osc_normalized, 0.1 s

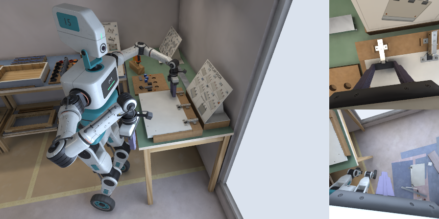R 378 -341 278, 0 0 -100, 0 -100 0, 0. L 446 435 54, 0 0 -100, 40 -92 0, 67. Base. Camera 636 -933 1028, -14 76 -64, 98 19 1

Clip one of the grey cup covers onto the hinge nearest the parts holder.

[0.000, 0.000, 0.000, 0.000, 0.000, 0.000, 1.00, -0.001, 0.001, 0.006, 0.000, 0.000, 0.000, 0.11, 0.000, 0.000, 0.000]
